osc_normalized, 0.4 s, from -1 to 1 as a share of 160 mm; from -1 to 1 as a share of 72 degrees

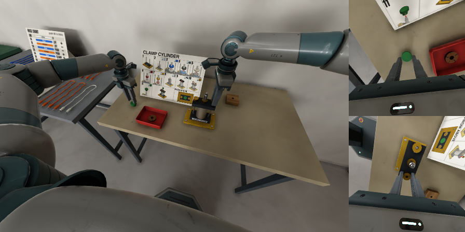R 602 -54 167, 0 0 -100, 99 16 0, 25. L 595 438 54, -1 -1 -100, -23 -97 1, 35. Base. Head 16 51. Camera 128 22 588, 60 17 -78, 27 -96 0

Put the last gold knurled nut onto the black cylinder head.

[0.000, 0.000, 0.003, 0.000, 0.002, -0.003, 1.00, 0.000, 0.000, 0.000, 0.000, 0.000, 0.000, 0.45, 0.000, 0.000, 0.000, 0.000, 0.000]
